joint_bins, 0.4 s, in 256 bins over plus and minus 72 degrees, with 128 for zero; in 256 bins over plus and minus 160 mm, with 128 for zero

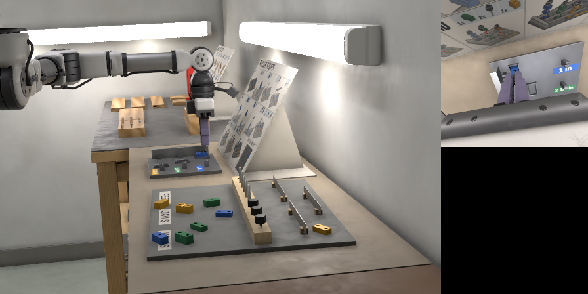R joints -82 90 90 82 90 90 0, 687 384 61, -1 0 -100, 0 -100 0, 5. Torso joints 626. Base. Camera 511 -1314 404, 12 97 -21, 99 -14 -5

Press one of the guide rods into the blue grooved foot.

128 126 130 127 129 126 128 0 128 128 128 128
